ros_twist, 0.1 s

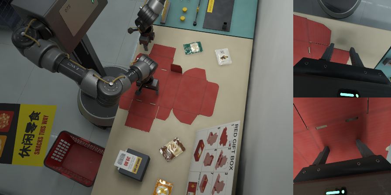R 468 -67 15, 0 0 -100, -98 -19 0, 85. L 330 182 37, 1 0 -100, -18 98 0, 50. Base. Camera 838 -539 1288, -26 31 -91, 88 47 -9

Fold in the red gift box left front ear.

right_twist: {linear: {x: 0.000, y: 0.000, z: 0.000}, angular: {x: 0.00, y: 0.00, z: 0.00}}
right_gripper: {position: 0.085}
left_twist: {linear: {x: -0.004, y: -0.007, z: -0.055}, angular: {x: 0.00, y: 0.00, z: 0.00}}
left_gripper: {position: 0.050}
cmd_vel: {linear: {x: 0.000, y: 0.000}, angular: {z: 0.00}}
